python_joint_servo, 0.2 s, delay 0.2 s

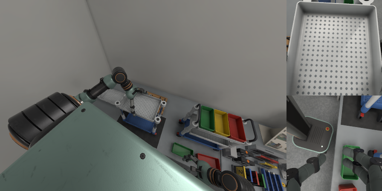R joints -34 14 135 36 -95 -7, 231 -168 215, -1 42 -91, 94 32 14, 30, tips 0 -24 145, 12 23 146, -12 23 147. L joints -7 44 130 70 -92 43, 366 226 336, 8 -47 -88, -99 -16 0, 126, tips 0 88 137, 12 -86 139, -12 -88 137. Torso joints 879. Base. Head 33 55. Camera 113 41 878, 48 31 -82, 55 -84 0
right.servo_j([-0.597, 0.250, 2.362, 0.636, -1.662, -0.117])
right.gripper.move(0.030)
right.move_thumb(0.000, -0.024, 0.145)
right.move_index(0.012, 0.023, 0.146)
right.move_middle(-0.012, 0.023, 0.147)
left.servo_j([-0.119, 0.777, 2.271, 1.229, -1.614, 0.752])
left.gripper.move(0.126)
left.move_thumb(0.000, 0.088, 0.137)
left.move_index(0.012, -0.086, 0.139)
left.move_middle(-0.012, -0.088, 0.137)
torso.move(0.879)
base.move(0.000, 0.000, 0.000)
head.move(0.577, 0.960)

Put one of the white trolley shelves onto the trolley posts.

right.servo_j([-0.599, 0.253, 2.362, 0.638, -1.660, -0.116])
right.move_index(0.012, 0.024, 0.146)
right.move_middle(-0.012, 0.023, 0.146)
left.servo_j([-0.180, 0.723, 2.229, 1.160, -1.574, 0.677])
left.move_thumb(0.000, 0.062, 0.148)
left.move_index(0.012, -0.070, 0.146)
left.move_middle(-0.012, -0.063, 0.148)
